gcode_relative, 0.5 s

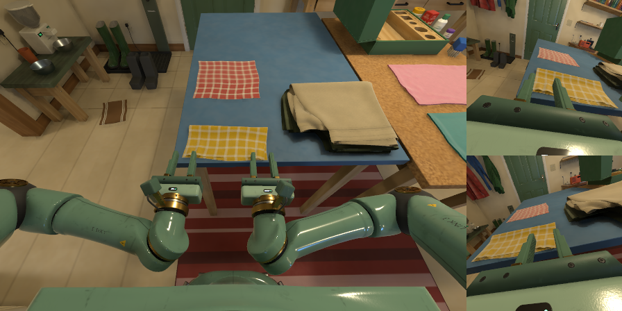R 443 -76 836, 100 -1 -10, -1 -100 0, 36. L 448 126 836, 100 -3 -9, -3 -100 0, 36. Base. Head 0 57. Camera 194 0 1235, 54 0 -84, 0 -100 0

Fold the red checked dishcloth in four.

T1 G91 G1 X2.8 Y-7.4 Z2.0 A-0.1 B5.4 C0.0 S35.8
T2 G91 G1 X1.6 Y-1.8 Z2.8 A0.0 B5.4 C0.0 S36.4
